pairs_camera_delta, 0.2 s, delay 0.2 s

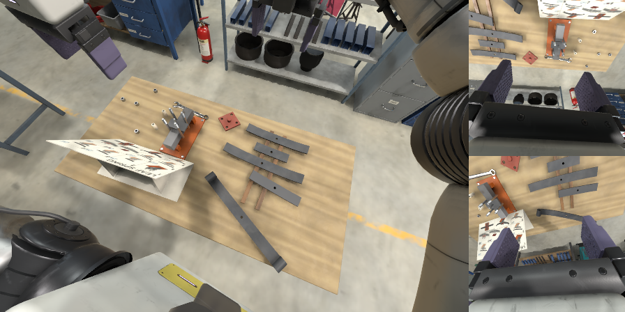R 96 -250 340, 0 38 93, 89 43 -17, 94. L -243 -168 281, 0 38 93, -89 -42 17, 94. Base. Camera 1595, 0 -38 -93

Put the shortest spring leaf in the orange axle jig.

R: position x=-1 y=+0 z=+0 rotation rx=+0.0 ry=+0.0 rz=+0.0 | L: position x=-1 y=+0 z=+0 | base forward=-5 left=+42 turn_left=-12.2
